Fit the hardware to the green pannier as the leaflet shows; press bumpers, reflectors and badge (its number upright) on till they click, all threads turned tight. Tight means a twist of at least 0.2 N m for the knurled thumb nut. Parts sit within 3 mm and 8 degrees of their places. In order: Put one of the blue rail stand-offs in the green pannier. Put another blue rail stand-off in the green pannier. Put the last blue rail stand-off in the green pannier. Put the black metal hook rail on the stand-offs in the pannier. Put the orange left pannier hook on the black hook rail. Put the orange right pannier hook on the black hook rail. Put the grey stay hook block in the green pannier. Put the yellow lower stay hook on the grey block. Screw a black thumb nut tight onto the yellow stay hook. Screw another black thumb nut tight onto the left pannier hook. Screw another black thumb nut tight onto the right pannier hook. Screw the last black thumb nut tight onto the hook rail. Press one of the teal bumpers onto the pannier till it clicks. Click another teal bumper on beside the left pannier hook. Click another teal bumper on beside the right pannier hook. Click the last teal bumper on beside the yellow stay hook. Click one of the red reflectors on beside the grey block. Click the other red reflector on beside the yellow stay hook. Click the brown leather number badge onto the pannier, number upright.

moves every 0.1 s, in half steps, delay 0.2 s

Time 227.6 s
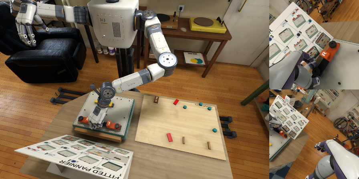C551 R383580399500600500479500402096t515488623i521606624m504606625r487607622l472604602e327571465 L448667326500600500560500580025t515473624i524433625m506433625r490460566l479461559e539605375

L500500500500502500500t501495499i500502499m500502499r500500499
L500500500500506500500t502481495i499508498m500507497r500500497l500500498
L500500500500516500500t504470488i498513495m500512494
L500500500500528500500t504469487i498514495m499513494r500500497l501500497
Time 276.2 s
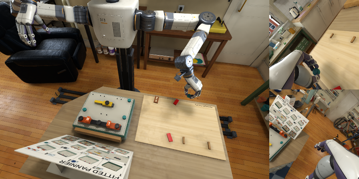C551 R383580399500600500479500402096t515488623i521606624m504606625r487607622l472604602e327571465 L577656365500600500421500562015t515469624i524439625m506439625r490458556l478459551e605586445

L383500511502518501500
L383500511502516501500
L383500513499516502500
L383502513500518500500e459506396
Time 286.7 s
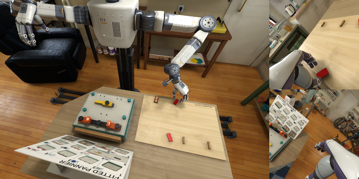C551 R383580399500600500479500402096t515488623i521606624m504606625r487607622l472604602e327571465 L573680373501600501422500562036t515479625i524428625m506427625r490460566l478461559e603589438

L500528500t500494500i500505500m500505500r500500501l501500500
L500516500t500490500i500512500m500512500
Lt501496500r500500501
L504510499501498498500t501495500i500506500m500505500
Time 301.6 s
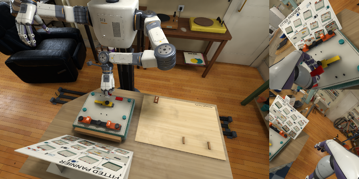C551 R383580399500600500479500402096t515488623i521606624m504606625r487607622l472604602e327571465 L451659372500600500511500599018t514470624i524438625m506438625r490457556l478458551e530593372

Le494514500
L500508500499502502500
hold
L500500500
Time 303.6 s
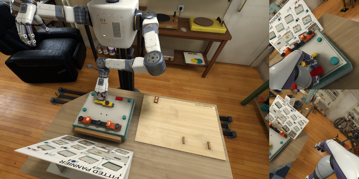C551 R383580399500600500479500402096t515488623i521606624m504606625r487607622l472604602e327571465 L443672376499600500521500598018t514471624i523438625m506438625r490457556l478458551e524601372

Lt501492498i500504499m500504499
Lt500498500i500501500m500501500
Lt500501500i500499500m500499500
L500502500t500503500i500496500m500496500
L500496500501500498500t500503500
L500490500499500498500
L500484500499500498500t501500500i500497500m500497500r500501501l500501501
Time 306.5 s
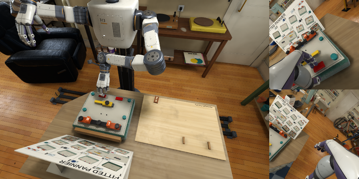C551 R382580398500600500479500402096t515488623i521606624m504606625r487607622l472604602e327571465 L448663381500600500515500599041t515479625i525423627m507423627r490460566l479461559e527596372

L592480495502460501500m500502499e565496511
L595492494502460501500e565484513
L597498494502458499500e565476513
L598498497501458498500e566472515
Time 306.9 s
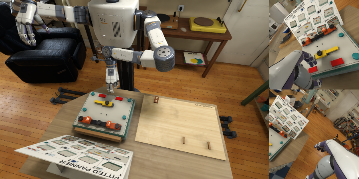C551 R383580399500600500479500402096t515488623i521606624m504606625r487607622l472604602e327571465 L463656381499600501491499600045t515483625i524423626m507423626r490460566l479461559e536594373

L598500497501460498500e565466519
L596500498502460501500e568472526
L596500496502460501500e576488534
L596500496502460499500e581498540
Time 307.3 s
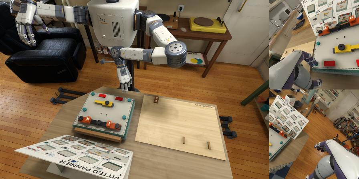C551 R383580399500600500479500402096t515488623i521606624m504606625r487607622l472604602e327571465 L485656380499600501461499592044t515483625i524423626m507424625r490460566l479461559e553588377

L598502497501460498500e579502546
L598502497501460498500e577500551
L596506496500460500500e578500558
L594510496500460500500e573500561
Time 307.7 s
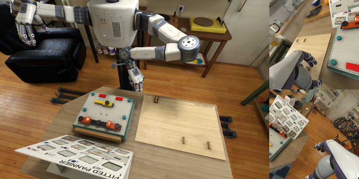C551 R383580398500600500479500402096t515488623i521606624m504606625r487607622l472604602e327571465 L504656380498600502437498578044t515483625i524423626m507424625r490460566l479461559e569588387

L592524497500460500500
L585536498502460499500
L580552496502460499500
L571562496501460498500
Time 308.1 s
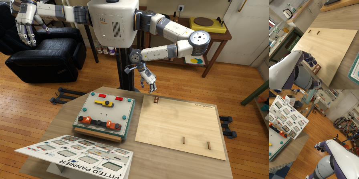C551 R383580399500600500479500402096t515488623i521606624m504606625r487607622l472604602e327571465 L522659379497600502418497558044t515483625i524423626m507424625r490460566l479461559e583589398

L558566499500466500500
L544558499500476500500
L527542499500486500500
L513520499
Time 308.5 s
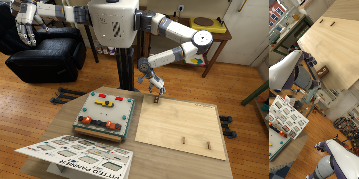C551 R383580399500600500479500402096t515488623i521606624m504606625r487607622l472604602e327571465 L536671378497600502407497535044t515483625i524423626m507424625r490460566l479461559e588593404

hold
L500500500
hold
L500504500
L498518501499500498500
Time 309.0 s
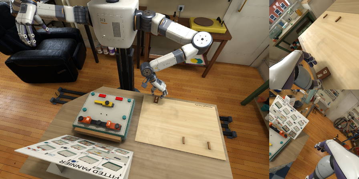C551 R383580399500600500479500402096t515488623i521606624m504606625r487607622l472604602e327571465 L538675378497600502405497532044t515483625i524423626m507424625r490460566l479461559e588594405

L498534501497498495500
L498548501
L498552501499500498500t500498500i500501500
L498544501t500494499i500503499m500502499r500500499l500500499
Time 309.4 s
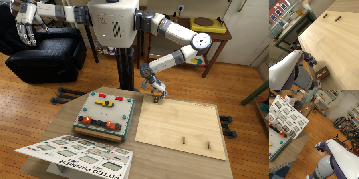C551 R383580399500600500479500402096t515488623i521606624m504606625r487607622l472604602e327571465 L538680378499600501405499531044t515483625i524423626m507424625r490460566l479461559e585597402

L499530502498500499500t500495500i500505500m500505500r500500501l501500500
L500516500t500489500i500512500m500511500
Lm500511500r500500501l500500501
L502508501501498498500t500494499i500502499m500501499r500500499l499500500
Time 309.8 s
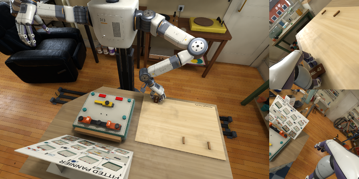C551 R383580399500600500479500402096t515488623i521606624m504606625r487607622l472604602e327571465 L538687379500600500405500531036t515478624i524427625m507427625r490460566l479461559e584600401

Lt501489497i499502499m500502499r500500497l500500498
Lt501485496i499504498m499504498
L506504500501500498500i499505499r500500497l501499497
L506478500r500500497
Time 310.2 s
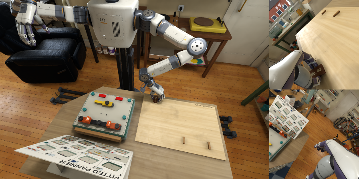C551 R382580399500600500479500402096t515488623i521606624m504606625r487607622l472604602e327571465 L537687379500600499405500531027t515475624i523433625m507433625r490460565l479461558e583600401

L504452499r500500497l501500498
L500438500t501489498i500506499r500500497l500500498e516470510
L499444502r500500497l500500498e512474509
L499466502e505482503
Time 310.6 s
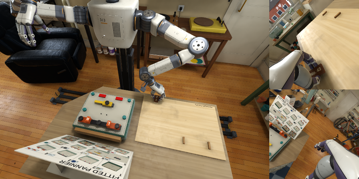C551 R383580398500600500479500402096t515488623i521606624m504606625r487607622l472604602e327571465 L538681378500600499405500531026t515473624i523432625m506433625r490460561l479460556e586597403

L500486500r500499497l500499498e502492501
Le500500500
hold
Lr500499499l500499498
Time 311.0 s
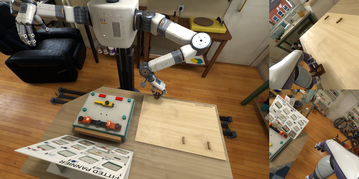C551 R383580399500600500479500402096t515488623i521606624m504606625r487607622l472604602e327571465 L538675379500600499405501531026t515473624i524433625m506433625r490459558l479459553e586595403

hold
L491492496500506500500
L478478490500514500500r499499499
L463460482500524500500
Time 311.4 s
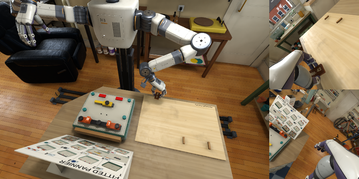C551 R383580399500600500479500402096t515488623i521606624m504606625r487607622l472604602e327571465 L538675379500600500405501531026t515473624i524433625m506433625r490458556l478458551e586595403

L448446478502532501500
L437440473502538501500
L431444471500538500500
L426452468500540500500e463476459
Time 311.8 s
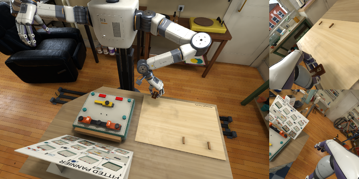C551 R383580399500600500479500402096t515488623i521606624m504606625r487607622l472604602e327571465 L530667375500600500412500547026t515473624i524433625m506433625r490458556l478458551e583592399

L422462465500540500500e454474455
L419472462500538500500
L417482464500538500500
L415488463500538500500
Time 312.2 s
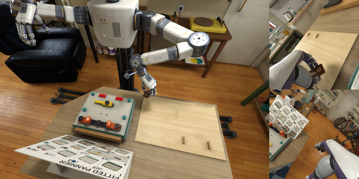C551 R383580399500600500479500402096t515488623i521606624m504606625r487607622l472604602e327571465 L515658369501600500428500569026t515473624i524433625m506433625r490458556l478458551e574587390

L415494463499540502500
L413498463499540502500e447492465
L415500463499538502500e444492469
L415500461500538500500e448494470
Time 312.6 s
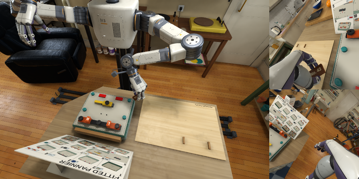C551 R383580399500600500479500402096t515488623i521606624m504606625r487607622l472604602e327571465 L498656361501600500448500586026t515473624i524433625m506433625r490458556l478458551e564586383

L415500463500538500500e453498475
L415500463499540502500e448494478
L413500463499540502500
L415502461499538502500
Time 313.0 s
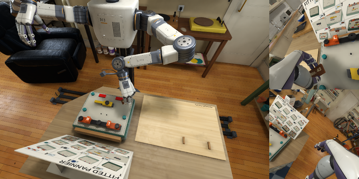C551 R383580399500600500479500402096t515488623i521606624m504606625r487607622l472604602e327571465 L481656354501600501472500596026t515473624i524433625m506433625r490458556l478458551e553585377

L415506463499538502500
L418516464499538502500
L422530465499540502500e452512487
L437542471500534500500t500489497i499506498m501505499r500499500
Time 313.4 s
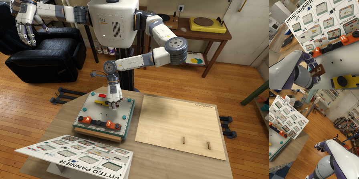C551 R383580399500600500479500402096t515488623i521606624m504606625r487607622l472604602e327571465 L464657347501600501499499600026t515473624i524433625m506433625r490458556l478458551e543586374

L459550483500524500500
L481542493499512502500
L495522497
hold
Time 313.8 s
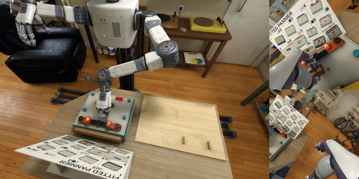C551 R383580399500600500479500402096t515488623i521606624m504606625r487607622l472604602e327571465 L453665342501600501519499598026t514473624i524433625m507432625r490457556l478458551e536590372

L502500501
hold
L500502500
L498504499499500498500
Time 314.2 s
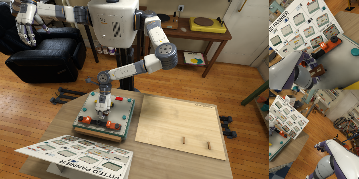C551 R383580399500600500479500402096t515488623i521606624m504606625r487607622l472604602e327571465 L453666341500600500520500598026t514473624i524433625m507432625r490457556l478458551e537591372

L494508500499498498500
L493510502499496496500
L493512504499496496500t502488497
L491510504499496496500
